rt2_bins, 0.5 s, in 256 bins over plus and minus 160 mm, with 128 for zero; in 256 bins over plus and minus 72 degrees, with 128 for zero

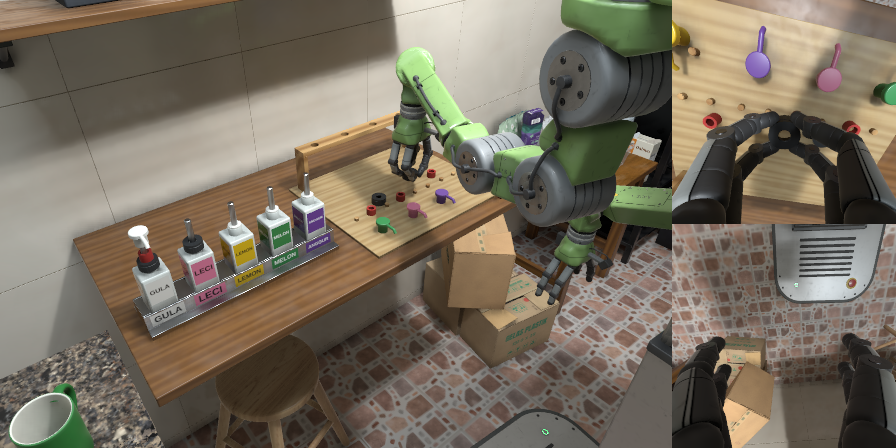R 252 -188 713, 0 0 -100, 0 100 0, 126, tips 18 -74 147, 18 74 147, -18 74 147, -18 -74 147. L 556 87 989, 1 -1 -100, -25 97 -1, 11, tips 19 14 144, 18 -13 144, -18 -12 144, -18 13 144. Base. Camera -244 773 1584, 70 -41 -58, -53 -85 -3

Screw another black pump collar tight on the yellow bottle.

0 128 128 128 128 128 128 0 128 128 128 128 128 128 128 128 128 128 128 128 109 205 178 128 129 188 255 128 128 128 128 128 128 128 128 128 128 128 128 128 128 128
